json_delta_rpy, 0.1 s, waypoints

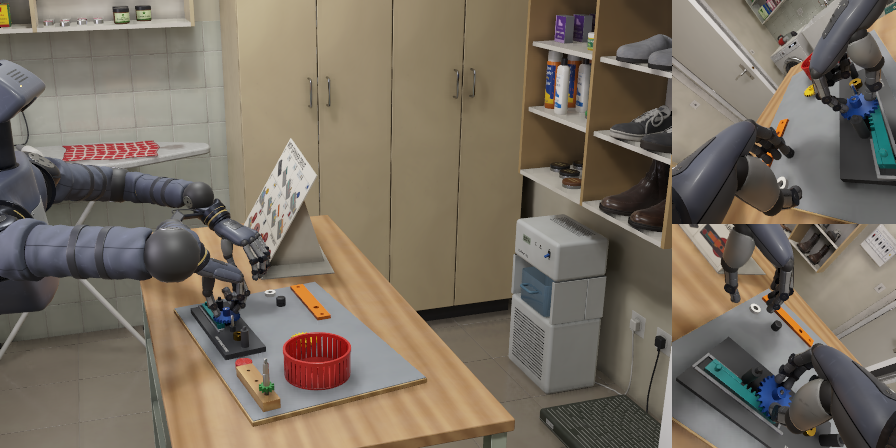R 477 0 60, 5 -1 -100, 94 34 4, 25, tips 15 26 124, 24 66 125, 6 66 125, -10 40 66, -21 39 59. L 536 143 78, 18 -18 -97, -69 68 -26, 45, tips 15 -17 124, 21 -77 126, 4 -77 125, -12 -78 122, -27 -80 109. Base. Camera 399 -1708 828, 18 93 -32, 98 -19 -1

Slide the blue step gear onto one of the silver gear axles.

{"right": {"position": {"x": 9.8, "y": -1.9, "z": 20.0}, "rotation": {"roll": -0.2, "pitch": 0.5, "yaw": 0.0}, "grip": 0.25, "thumb": {"thumb_x": 0.0, "thumb_y": 1.0, "thumb_z": 0.0}, "index": {"index_x": 0.1, "index_y": 0.9, "index_z": 0.0}, "middle": {"middle_x": 0.0, "middle_y": -0.1, "middle_z": 0.0}, "ring": {"ring_x": 0.0, "ring_y": 0.3, "ring_z": -0.1}, "little": {"little_x": -0.5, "little_y": 0.2, "little_z": -0.8}}, "left": {"position": {"x": -0.5, "y": 0.5, "z": 0.1}, "rotation": {"roll": 0.0, "pitch": -0.5, "yaw": 0.0}, "thumb": {"thumb_x": 0.1, "thumb_y": 0.9, "thumb_z": 0.1}, "index": {"index_x": 0.0, "index_y": -0.2, "index_z": 0.0}, "middle": {"middle_x": -0.1, "middle_y": -0.6, "middle_z": 0.0}}, "base": {"forward": -0.2, "left": 0.0, "turn_left": 0.0}}
